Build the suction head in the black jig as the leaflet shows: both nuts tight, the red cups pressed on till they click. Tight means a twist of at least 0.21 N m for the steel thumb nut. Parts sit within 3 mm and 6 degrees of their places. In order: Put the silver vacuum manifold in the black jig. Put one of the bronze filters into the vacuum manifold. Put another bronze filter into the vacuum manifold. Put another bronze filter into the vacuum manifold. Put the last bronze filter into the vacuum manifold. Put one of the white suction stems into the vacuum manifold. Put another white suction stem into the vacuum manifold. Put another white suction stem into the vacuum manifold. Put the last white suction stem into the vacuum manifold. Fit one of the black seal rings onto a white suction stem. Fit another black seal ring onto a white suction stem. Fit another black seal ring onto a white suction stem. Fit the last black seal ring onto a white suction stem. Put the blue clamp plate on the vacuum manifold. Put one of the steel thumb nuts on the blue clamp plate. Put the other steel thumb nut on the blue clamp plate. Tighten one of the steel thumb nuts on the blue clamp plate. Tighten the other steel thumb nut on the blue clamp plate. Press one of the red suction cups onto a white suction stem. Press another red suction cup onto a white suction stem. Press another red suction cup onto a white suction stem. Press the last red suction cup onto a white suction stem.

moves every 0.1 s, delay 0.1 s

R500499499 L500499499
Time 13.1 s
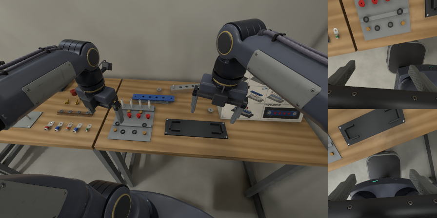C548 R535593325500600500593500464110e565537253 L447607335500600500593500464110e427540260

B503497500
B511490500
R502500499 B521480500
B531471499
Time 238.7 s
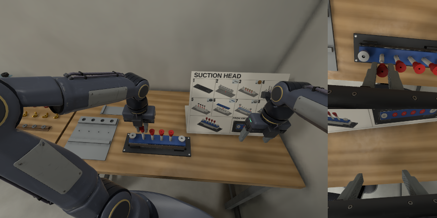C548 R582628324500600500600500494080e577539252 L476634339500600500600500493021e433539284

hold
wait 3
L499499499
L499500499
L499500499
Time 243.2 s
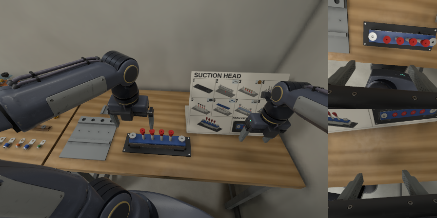C548 R582628325500600500600500494080e577539252 L472611328500600501600500493109e425541266

hold
hold
hold
hold
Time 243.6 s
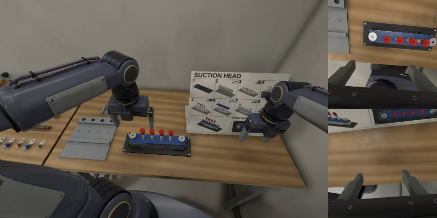C548 R582628325500600500600500494080e577539252 L472611328500600501600500493109e425541266

done
